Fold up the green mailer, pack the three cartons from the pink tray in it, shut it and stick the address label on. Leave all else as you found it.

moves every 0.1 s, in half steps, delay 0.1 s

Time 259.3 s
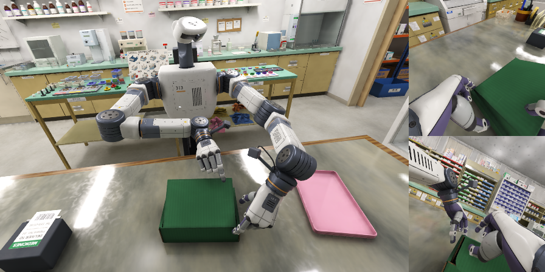C532 R510604358530572437498434425018t515525624i515572625m507543574r490540566l478539560e413578403 L521621336456582537535477591053t515498624i515405625m506456574r490459566l479461560e563584420

R502502504t501505499 L496496521514484511500
R500502503t500504499 L496498521514486511500t500503500i502510503
R500502503t500503499 L496498518513488510500
Rt500503500 L496498513510492507500t500501500i502513503
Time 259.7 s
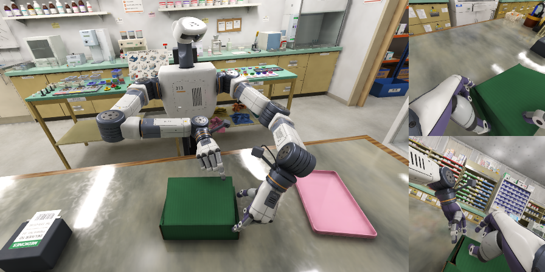C532 R510604360530572437498434425018t516525624i515572625m507543574r490540566l478539560e414578403 L520620339446574539525470592061t515503624i516399625m506456574r490459566l479461560e570587423

Rt500502500
R498504496t500502500 Li501516503
Rt500502500 Li501517503
Rt500501500
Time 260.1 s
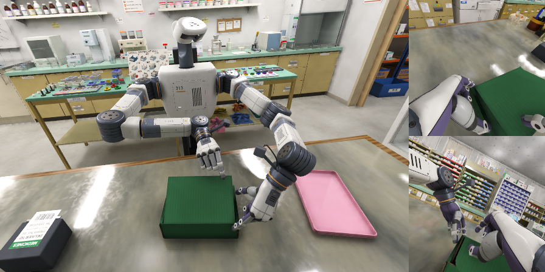C532 R510604361530571437498434425019t516524624i515572625m507543574r490540566l478539560e414578403 L520620340443572539522468592062t515504624i516399625m506456574r490459566l479461560e570587424

Lt500499500i500512502
Rt500501500 L496502507500500500500t500494501i499509502m500500499r500500499l500500499
L496504507497496500500t500489501i499512502m500500497r500500497l500500498
Rt499501500 L496506507493492502500t501484501i501519503l500500497
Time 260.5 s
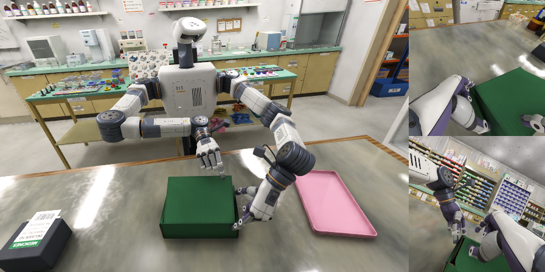C532 R510604361530571437498434425020t516523624i515572625m507543574r490540566l478539560e414578403 L520620340443573537521469593057t515499625i515398625m506456573r490459565l479461559e572588425

L494508506489490500500t501484501i501523504m500500497r500500497l501500497
L496510507486494500500t500507499i500504501m500500503r500500502l500500502
L495512509486498500500i500505500r500500502l500500502e532510522
R500502494 L497514509486500500500t500516498i500505499e526514519
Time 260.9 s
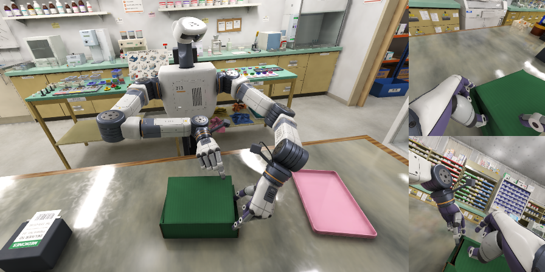C532 R510604361530572437498434425022t515521625i515572625m507543574r490540566l478539560e414578403 L519621341441576527516478596052t515496625i514400625m506456574r490460565l479461559e578591429

R500500492 L497512506489500500500t500502499i501503501r500500501l500500501e520514519
R500494489 L497512506492500500500t499492500i501508502m500500498r500500499l500500499
R500488486t500505499 Lt498489501i501509503m500500497r500500497l501500497
R498484482499500499500e497486500 Lt497491501i501508503m500500497
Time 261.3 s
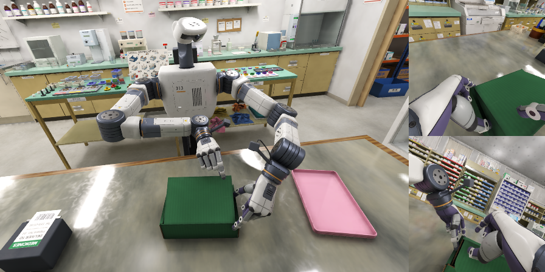C532 R511603360530572437498434425024t514519625i515572625m507543574r490540566l478539560e414578403 L519621341440577522516484597057t519499624i514399625m506456573r490460564l479461558e580592431

R498484479t501507499e496484499 Lt497493500i501507502m500500497r500500497
R498488479 Lt497492500i501509502m500500497r500500497l500499498
R498492482t501508499 Lt497487500i501514503m500500497
R500492483 Lt497485500i501517503m500500497r500500497l500499498
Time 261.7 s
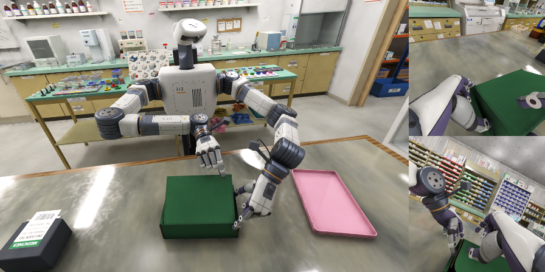C532 R510600358530571437498434425023t514519624i515572625m507543574r490540566l478539560e413575402 L519621341440577522516484597056t519498624i515398625m506456569r490460561l479460555e580593430

Rt502509499 Lt497489501i501513503m500500497r500500497l500499498
R500504492 Lt496493501i501510503m500500497l500499498
Lt496496501i501507502m500500497r499499498
Lt496497500i501506502m500500499r499498500
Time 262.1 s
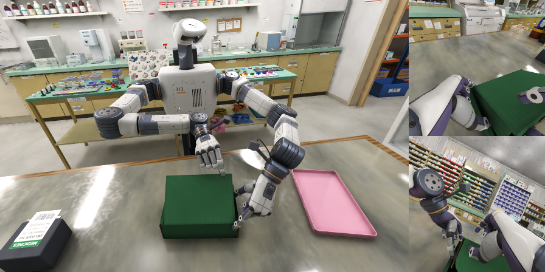C532 R510599357530571437498434425021t515522624i515572625m507543574r490540566l478539560e413575403 L519621341440577522516484597054t519497625i514398625m507456565r490459558l479459553e580593430

R500506492 L496514502t496493500i501511502m500500501r500499501l500500501
R500512492 Lt497485499i501518503
R500518494 Lt497477499i501527504m500499500r500499500l501500500
R500526497t501505500 Lt497481499i501522503m500499498r500499498l500499499
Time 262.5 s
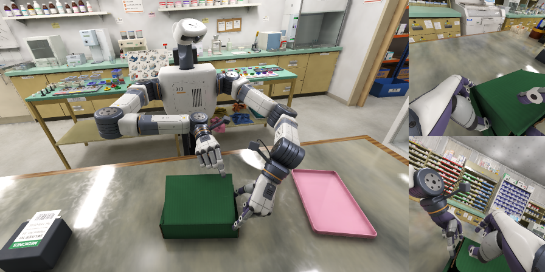C532 R510600357530571437498434425018t515525624i515572625m507543574r490540566l478539560e413575403 L519621341440577522516484597052t520495625i514399625m506456566r490458559l478459553e580593430

R501532501 Lt496489500i501516503l500499498
R501536501t500502500 Lt495496500i501510502m500500498r500499498
R500536503503500500500t499499500i500498500 L499514501501502499500t495497500
R496534504508498497500t498498500 L499510499506504497500t495501500i501507501m500501503r500501502l501501502
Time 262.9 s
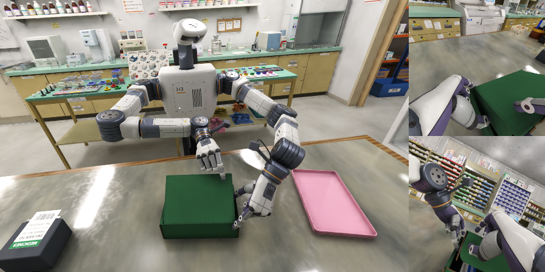C532 R510605359530572437498434425016t517526624i515572625m507543574r490540566l478539560e413579403 L519621341440577523516483597049t520492625i514401626m506455564r490457556l478458551e580593430

R494530506517496494500t498500500e484506502 L500506497508508497500t495509500i501503500m500500506r500502507l500501503
R493526507525494491500t499507499i501494499m500500499r500501499l501500499 L503502494513512495500t495512500i500501500m500502508r500502508l500502504
R493522504531492491500m500500497r500501498l501500498 L506498494514512494500t496512499i500499500m500501507r500501506l500501503
R492522503532494492500 L505494491511512494500i500501500m500500505r500501503
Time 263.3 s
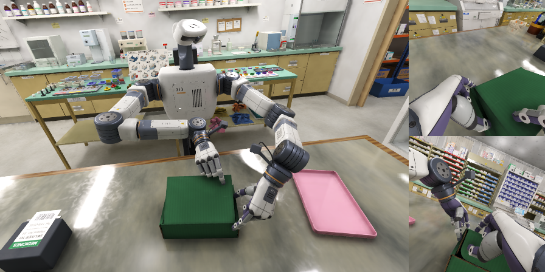C532 R510610361535577447498444417018t517524624i515571625m507543574r490540565l479539559e411580403 L520621340443576531521477595058t516502625i515401625m507457571r490459563l478460555e577591427

R494520503535496495500m500500497r500500498l500500498 L505492491508510494500t500501499i500502500r500500502l500500502
R496516502537498499500r500500498l500500498 L505492489504506493500t500499500i500503500
R499510501538498501500i500496499e494484500 L507494490500504492500t500498500l501501503
R500506500540500502500t500504499i500494499m500500499e499478499 L505496491496502493500
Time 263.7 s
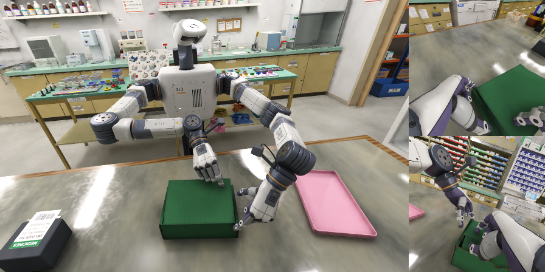C532 R509613362539586467499465406012t516529624i516569625m507543570r490540563l479539557e407581404 L521619339448577537525471593060t515504624i515403625m506456574r490459566l478460557e570587423

R500506500540502502500t500504499m500500499r500501499 L507496493494502494500t500498500i500501500
R501508499541502503500t500504499m500500498l500501499 L508496494494500494500i500501500l500500501
R501508499540500502500r500501499 L513490495491498495500t500496501i500503501
R500508497541500501500t500499501i500498500m500500501r500500501l500500501 L516490501490498496500t500498500i500502500
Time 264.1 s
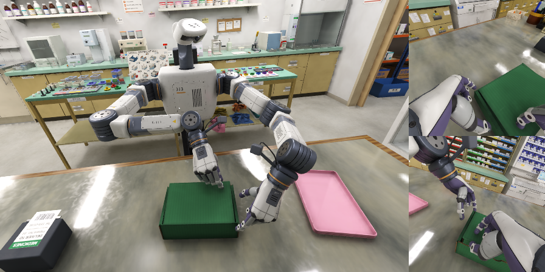C532 R509615363538592494498494400007t516533623i516566625m507543568r490541561l479540556e409577403 L523618337452581534524475594057t515502624i515405625m506456574r490459566l479461560e570585423

R500510497540500499500t499493501i499503500m499501503r500500502l501499503 L520488505489498497500t500497500i500503500
R500512497540500499500t499491502i499505501m499501504 L523488508489496497500t500489501i500510501m500500498r500500498l500500499
R500514497538500498500t499492501i499506501r500500502l500499502e513504498 L523486508489496497500t500498500i500501500m500501500r500501500l501500500
R498514496540500496500i499505501m500500502r500500502l500500502e516506498 L524486509489496497500t500489500i500510500m500500499r500500499l500500499
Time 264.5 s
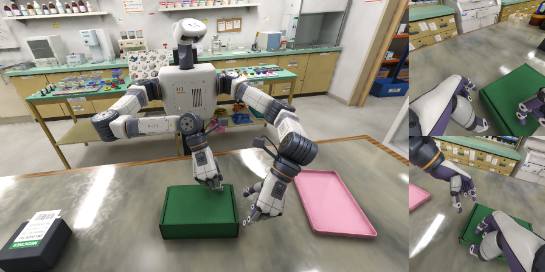C532 R509617363539590519499521402016t515525624i515569625m506544572r490541564l479539558e411578403 L527616338453584527521482596045t515494625i515412626m507456573r490460565l479461559e577585427

R500510494535500498500i499504501m500500502e518506498 L524484509486496497500t500502499i500497499m500500501r500500501l500500501
R500510497527500498500i499504500r500499502e516506498 L530482512483496498500t500488500i500511500m500500499r500500499l500500499
R500508500517500500500 L531482513483496498500t500502500i500498500m500500501r500500501l500500501
Rm500500501 L533480512483494498500
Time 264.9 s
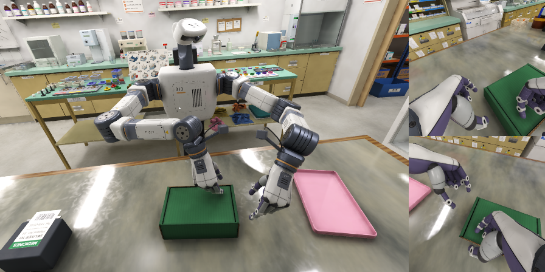C532 R509617363541584534499538407019t514523625i515571625m506544574r490541566l479539560e413578403 L532613340454587518519490598038t515489625i515416626m507456573r490460565l479461559e583586431

L524484509487496499500
Ri499503501 L514492505493498499500
hold
hold
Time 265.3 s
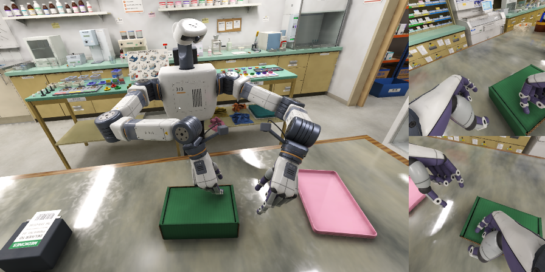C532 R509617363541584536499540408020t514523625i515571625m506544574r490540566l479539560e414578403 L536610341455589510516498599044t515493625i515413626m506456574r490460566l479461560e589586436

hold
hold
hold
L500502497
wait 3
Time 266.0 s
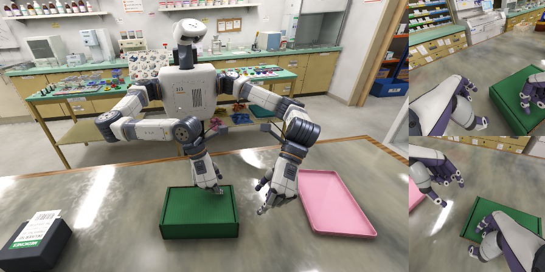C532 R509617363541584536499539408020t514523625i515571625m506544574r490540566l479539560e414578403 L536610341455589510516498599044t515493625i515413626m506456574r490460566l479461560e589587436

R500494503
R493476502499500501500 L499500499499502499500t500501500i500498500
R466464501490502504500i499501501 L496498499494512494500t500493500i500506500m500500499r500500499l500500499
R434460500480502506500t501502500i500498500 L490496499489524492500t500498500i500503500m499500500r499500500
R410464502472502506500t500501500i500496500 L486494500486532489500
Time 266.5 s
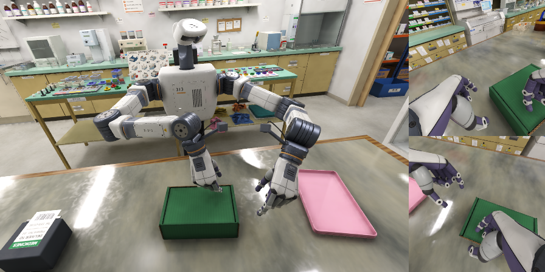C532 R505612363540586532498536407021t514523625i514574626m506544574r490540566l479539560e408575403 L536610341457590510521499598040t515491625i515415626m506456574r490460566l478461560e588586435

R401468502469502506500i500496499 L482494499484534488500t500495500i500504500
R401472502468500508500i500497499e403478529 L483494498483536486500t501486499i501513499m501500497r500500497l501499498
R402472501469500509500t500501500 L486494497483536486500t500498500i500502500m501500500r501500500l501500500e486488486
R402472501469502509500i500499500 L487494499484536488500e484488485
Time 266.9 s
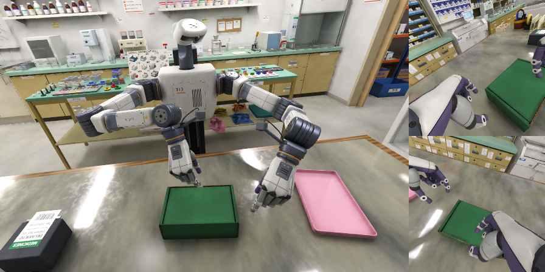C532 R486606363536593513496515401018t515524625i515570625m506544574r490540566l479539560e389571409 L533610340467594508544507590027t515482624i516424626m506456573r490460565l479461558e585586432

R400472501470502508500 L486492500484536488500t499505500i499495500m500500502r500500502
R398478502470502508500t501505499i501495499m500500499r500500499l500500499 L484496502484536488500t500502500l500500501
R397478501468500508500t500501500i500499500m500499500r499500500l500500499 L484494499484534488500
R395482502466500509500t500505499i500496499r500500499 L487496499484532488500t501494499i501507499m500500499r500500499l500500499
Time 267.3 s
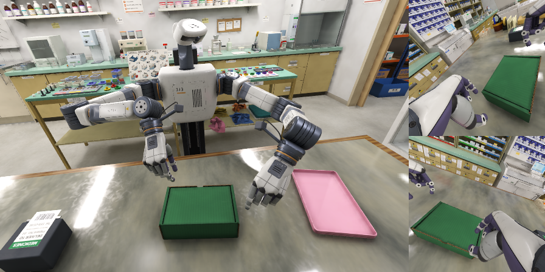C532 R466601363530595493494494400014t515527624i515567625m506544574r490540566l479539559e372571418 L530608340477597505565512575034t515487625i515419626m506456574r490460566l479461559e582585430

R393486502466502509500t500499500i500502500m500500501r500500501l500500501 L487494499484532488500t500497500i500503500m499500500r500500499l500500501
R388492501465502508500t500505499i500496499m500500499r500500499l501500500 L486496500486532486500t500491499i500508499m500500499l500500499
R388496501465502508500t500498501i500502501m500501500r500500501e416510594 L486494500487530488500t500501500i500499500m500500501r500500501l500500501
R383502501465502508500t500505499i500495499m500500499r500500499l500500499 L486496500486530489500t500501500i500499500
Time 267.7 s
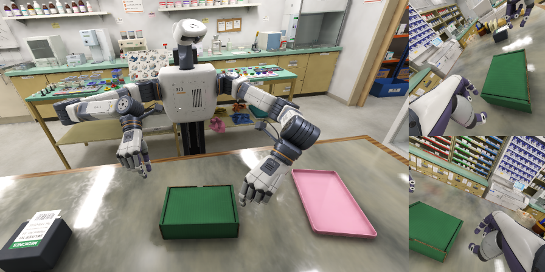C532 R444598362524592470494470405011t515529624i515566625m506543574r490540566l479539559e355573435 L528608340486599498581512558025t515481624i515425625m506456574r490460565l479461559e578583427

R384504503463502509500t500499501i500500501m500500501r500500501l500500501 L489494500487530490500t500501500i500500501
R383506501463502509500t500505499i500495499m500500499r500500499l500500499 L489496500487528490500i500501500
R380506501462502508500t500498501i500500501m500500501r500500501l500500501 L490496499487528490500t500500501i499500500
R381506500462502508500 L489498500488528489500t500494500i500505499m500500499r500500499l500500499
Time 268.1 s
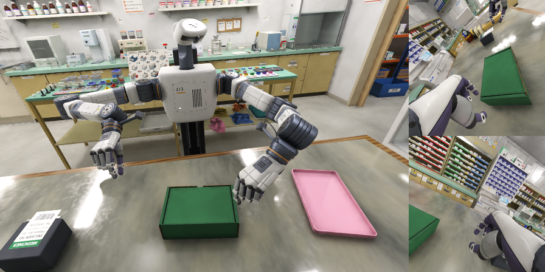C532 R424599362519585450496450413009t515530624i516565625m506543574r490540566l479539560e345575452 L526607340491599492590511542026t515482624i515425626m506456575r490460566l478461560e576582425

R380508501463502509500t500499500 L489498500487528488500t500498500i500502500
R381506500463502509500t500499500 L489496500487528488500t500492499i501508499
R381508500462502511500t500501500i500499500 L492496500487528490500t500501500i500499500l501500500
R385508501463502509500 L489496500487528490500t500494499i500505499
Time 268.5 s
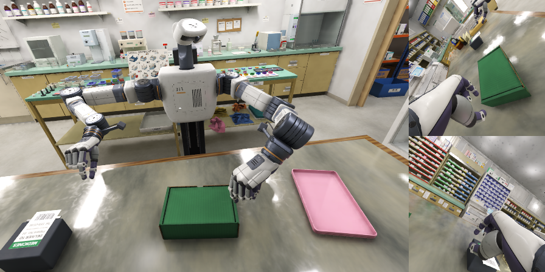C532 R397599361513569428499428431010t515529624i516565626m506543574r490540567l479539560e338573478 L524606339497599483598506520019t515477624i515429625m506457574r490460566l478461559e572581423

R390508500465502508500 L489498500487526490500t500501501i500499501m500500501r500500501
R404506499468502508500i500499500 L492498500490522490500t500497500i500503500m500500501r499500500
R421506499473500508500 L494498500493518493500t500503501i500498501r500500501
R453504500483500503500e497508511 L496498499496512496500
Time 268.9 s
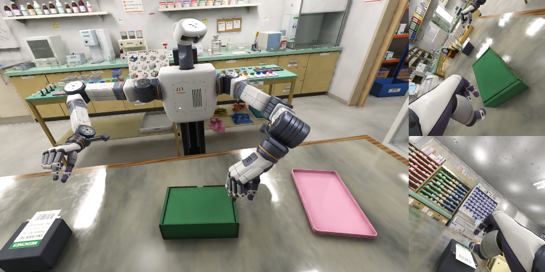C532 R376600361508551415503414449009t515530625i516564626m506543574r490540567l479539560e337571485 L522605339500597476600501503017t515476624i516430625m506457574r490460566l479461559e569580422

R479500499 Le500490500
R499498499497500500500
hold
hold
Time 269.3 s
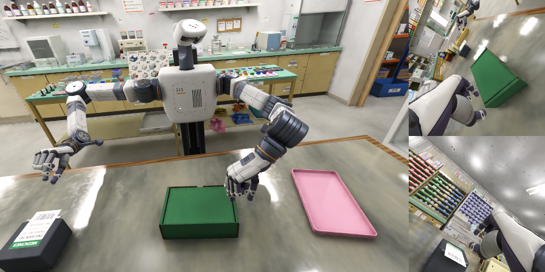C532 R372600361507547412504412453008t515530625i516564626m506543574r490540567l479539560e337572486 L522605339500597475600500500020t515478625i515428626m506457574r490460567l479461559e569578422

R498516496
R497536492
R494564483
R492582476500502500500
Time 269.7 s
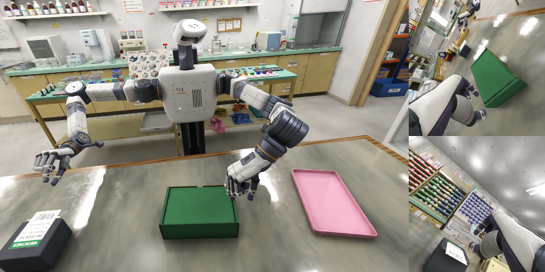C532 R372605360507547412504412453008t515530625i516564626m506543574r490540567l479539560e337573482 L522605339500597475600500500020t515478625i515428626m506457574r490460567l479461559e569578422

R496582463
R499566455
R502538446
R503518445
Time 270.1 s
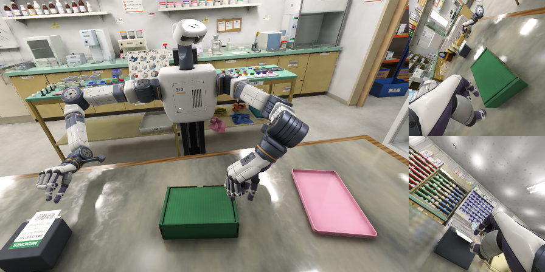C532 R371619353507547412503412453008t515530625i516564626m506543574r490540567l479539560e339578470 L522605339500597475600500500020t515478625i515428626m506457574r490460567l479461559e569578422

R505504455e510508457
R502500469e508500472
R501498484
hold
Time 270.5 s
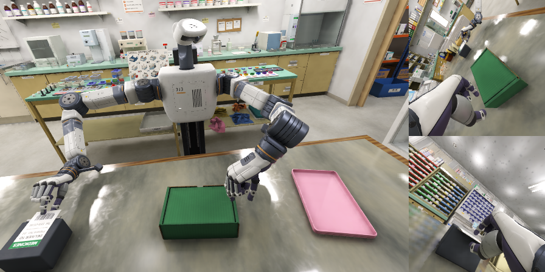C532 R371620344507547412503412453008t515530625i516564626m506543574r490540567l479539560e341579464 L522605339500597475600500500020t515478625i515428626m506457574r490460567l479461559e569578422

hold
Rt500505500i500494500
hold
Rt500505500i500494500
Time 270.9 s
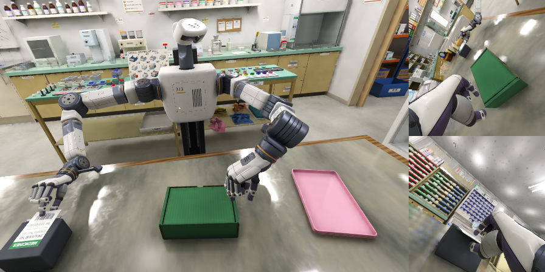C532 R371621344506547412503412453003t515533625i516560626m506543574r490540567l479539560e341579463 L522605339500597475600500500020t515478625i515428626m506457574r490460567l479461559e569578422

Rt500505500i501493500
Rt500505500i501494500
Rt500505500i501494499
Rt500505500
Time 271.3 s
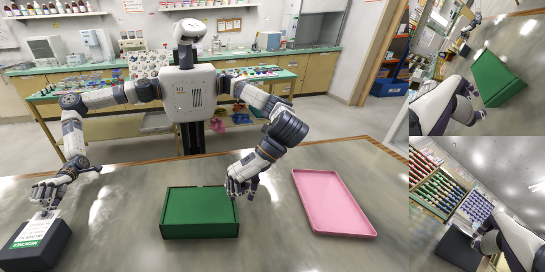C532 R371620344506547412503412453000t515538625i516554626m506543574r490540567l479539560e341579464 L522605339500597475600500500020t515478625i515428626m506457574r490460567l479461559e569578422

Rt500505498i501492497r500500499l500500499
Rt501512495i502484494m500500497r500500497l500500497
Rt502519491i504477490l501500497
Rt502520491i504477489m500500497r500500497
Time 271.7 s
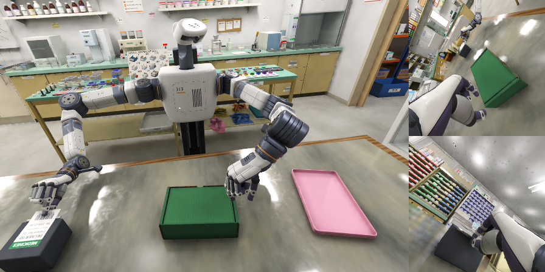C532 R371620344506546412503411454000t515540624i516553626m506543572r490540564l479539558e341579463 L522605339500597475600500500020t515478625i515428626m506457574r490460567l479461559e569578422

Ri504477490m500500497r500500497l501501497
Ri504478490m500500497r500500497
R501502501m500500497r500500497
R501494499m500500497r500500497l500500498
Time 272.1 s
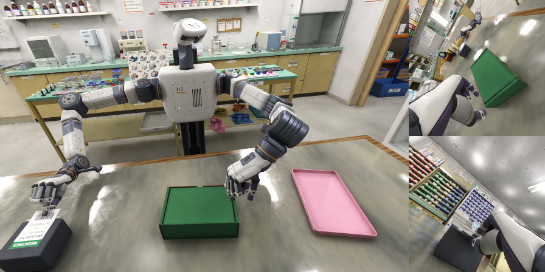C532 R371620344506546412503411454000t515541624i517552626m506543569r490540561l479540555e341579463 L522605339500597475600500500020t515478625i515428626m506457574r490460567l479461559e569578422

R501484496m500500497l500500498
R501468490m500500497r500501497l500500498
R501452484
R501432484t502517493m500501497l500501498
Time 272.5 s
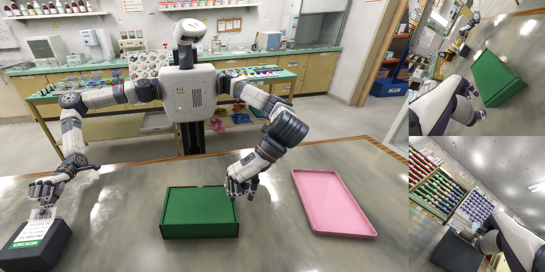C532 R371615342507547412503412453000t515542623i517551625m506543565r491541558l479540553e340578464 L522605339500597475600500500020t515478625i515428626m506457574r490460567l479461559e569578422

R503422486
R511418503i504478490r499501499
R527424518
R559450526500502500500
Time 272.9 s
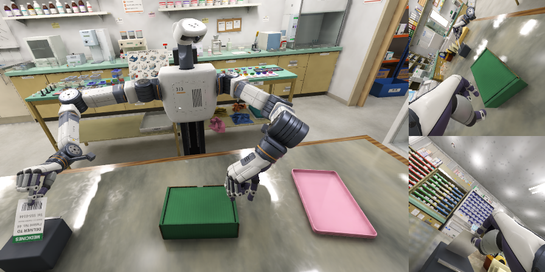C532 R374599342506547412503412453000t515542623i517551626m506544563r490541557l478541551e339576469 L522605339500597475600500500020t515478625i515428626m506457574r490460567l479461559e569578422

R592476519r500502499l500501500
R613494514500502500500 L500502500
R616498512
R613500514500502500500e518506440
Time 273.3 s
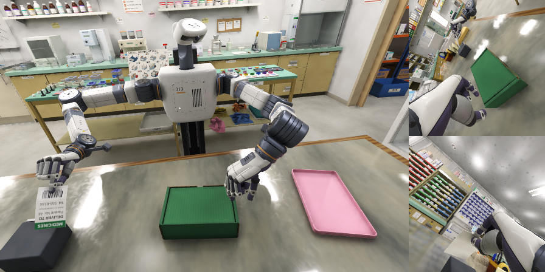C532 R391596345505547412503412453000t515542623i517551626m506544563r490543556l478542551e340576466 L522605339500597475600500500020t515478625i515428626m506457574r490460567l479461559e569578422

R613498514e524502432
R616496514
R618498513500502500500
R615498513
